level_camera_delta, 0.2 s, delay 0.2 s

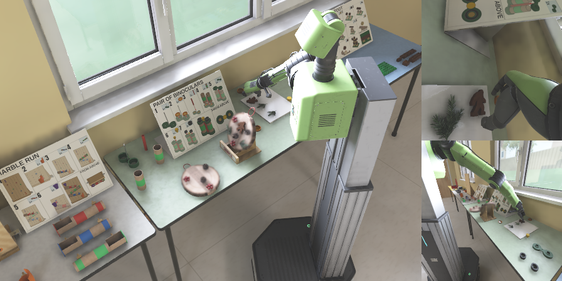R 147 1433 1803, 10 87 48, -99 2 17, 37, tips 15 11 124, 15 82 125, 7 44 74, -10 40 66. Base. Camera 1480, -4 70 71, 100 6 0

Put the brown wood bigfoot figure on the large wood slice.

R496501486497535504501t500500500i500500500m500500500r500500500 B500500500
